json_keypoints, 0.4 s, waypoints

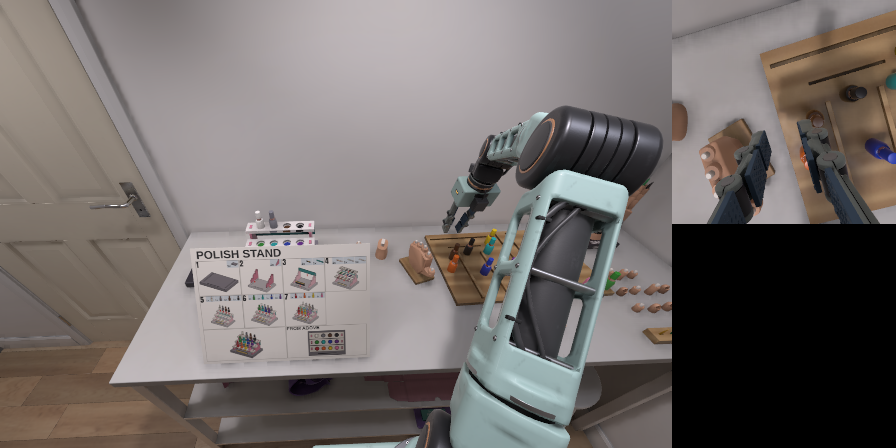R 626 -255 167, 21 1 -98, 1 -100 -1, 31. Base. Head -2 40. Camera 5 132 713, 76 -3 -65, -3 -100 0
{"arm": {"points": [600.6, -256.5, 284.2, 626.0, -229.5, 167.3, 626.5, -280.1, 166.6]}, "base": [0.0, 0.0, 0.000], "head": [-0.034, 0.703]}

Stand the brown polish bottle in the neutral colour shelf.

{"arm": {"points": [597.1, -295.0, 234.5, 622.2, -268.7, 117.4, 622.7, -319.4, 117.1]}, "base": [0.0, -0.3, 0.000]}
